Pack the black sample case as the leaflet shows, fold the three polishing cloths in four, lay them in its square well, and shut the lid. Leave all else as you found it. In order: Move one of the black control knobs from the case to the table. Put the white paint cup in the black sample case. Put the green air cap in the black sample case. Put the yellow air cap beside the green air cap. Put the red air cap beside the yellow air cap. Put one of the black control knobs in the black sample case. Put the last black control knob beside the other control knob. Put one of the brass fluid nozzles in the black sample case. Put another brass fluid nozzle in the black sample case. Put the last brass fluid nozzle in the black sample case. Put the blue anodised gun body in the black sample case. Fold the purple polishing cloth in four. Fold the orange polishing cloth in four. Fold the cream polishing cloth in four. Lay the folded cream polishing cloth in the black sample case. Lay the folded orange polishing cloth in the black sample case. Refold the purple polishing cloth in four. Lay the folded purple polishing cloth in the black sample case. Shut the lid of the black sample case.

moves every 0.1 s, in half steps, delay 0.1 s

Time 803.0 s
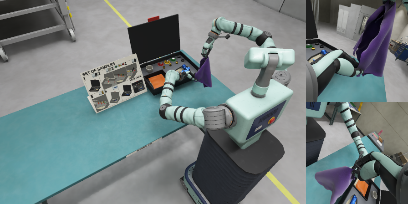C548 R585707536505600495420501440000t513537602i519546604m504546603e669679539 L573751528585548476474498403000t513467605i518459605m505459606e518737443

R499500498503524501500 L474480485500492519500
R499500498501524502500 L474480485500492519500
R500500500500524500500 L475482487498492520500
R500498500502524499500 L475482487499492522500
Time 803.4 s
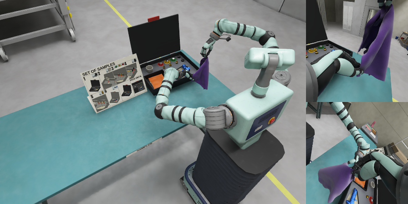C548 R585708536503600495410501456000t513537602i519547604m504546603e674677539 L567747525578560482482494402000t513467605i518459605m505459606e511730439

R500498500502524499500 L477480487499492522500
R500500500502524499500 L477480489498490520500
R498502501503526501500 L478478490499490522500
R497504503501528502500 L478478490499490523500
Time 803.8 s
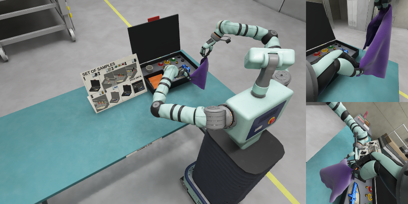C548 R584708537503600495403502474000t513537602i519547604m504546603e676675538 L561744523569571486490490401000t513466605i518459605m505459606e506722436

R497506505500528500500 L478478490499490523500
R497506503502528499500 L479478492499490523500
R495506504503528501500 L479478494499490523500
R496506506503528501500 L479478492499490523500
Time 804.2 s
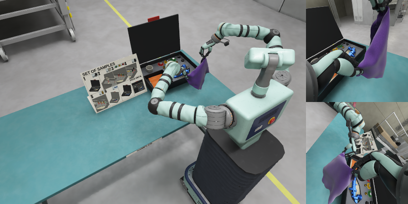C548 R583710538502600496400501496000t513537602i519547604m504546603e678673537 L555740521556583491500489401000t513466605i518459605m505459606e503713434

R497504505502528499500 L479478492497490524500
R497506505502528499500 L479478494497490524500
R495506504502528499500 L481480494499488523500
R496508506502526499500 L482480496499488523500
